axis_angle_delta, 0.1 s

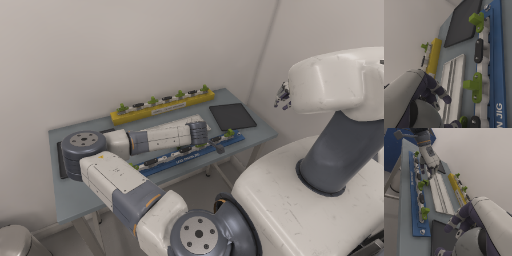R 418 -410 201, 13 23 -97, 48 84 26, 15, tips 15 26 124, 15 67 125, 6 44 74, -10 40 66, -21 39 59. L 514 -34 78, 40 14 -91, -58 80 -14, 17, tips 15 -25 124, 15 -70 125, 6 -44 74, -10 -40 66, -21 -40 59. Base. Camera -21 321 712, 62 -41 -67, -49 -87 8

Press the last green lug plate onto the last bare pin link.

right position: 0.0 0.0 0.0; rotation: -0.97 0.19 0.17 0.1; gripper: 1.4; thumb: 0.0 -0.1 0.0; index: 0.0 0.0 0.0; middle: 0.0 0.0 0.0; ring: 0.0 0.0 0.0; little: 0.0 0.0 0.0
left position: 0.3 2.1 -0.7; rotation: 0.31 -0.32 -0.90 16.2; gripper: 0.9; thumb: 0.0 -0.6 -0.1; index: 0.0 0.8 -0.1; middle: 0.0 0.0 -0.2; ring: 0.0 -0.1 -0.2; little: -0.1 0.0 -0.1
base: 0.0 0.0 0.0
